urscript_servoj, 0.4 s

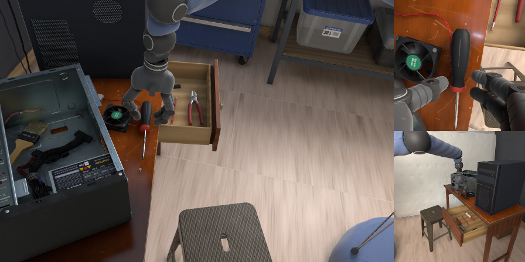R joints 119 74 -129 86 -74 3 -48, 705 -772 732, 11 -6 -99, -85 52 -13, 36, tips 0 -30 177, 15 29 178, -15 29 178. Torso joints 490. Camera 1034 -144 1470, -42 -51 -75, -82 56 8
servoj([2.0787, 1.2903, -2.2530, 1.5051, -1.2886, 0.0577, -0.8295])
rq_move(195)
set_thumb([0.000, -0.030, 0.177])
set_index([0.015, 0.029, 0.178])
set_middle([-0.015, 0.029, 0.178])
set_torso([0.490])

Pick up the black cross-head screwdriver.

servoj([2.0322, 1.2601, -2.2552, 1.4543, -1.2718, 0.1043, -0.8459])
set_thumb([0.000, -0.030, 0.176])
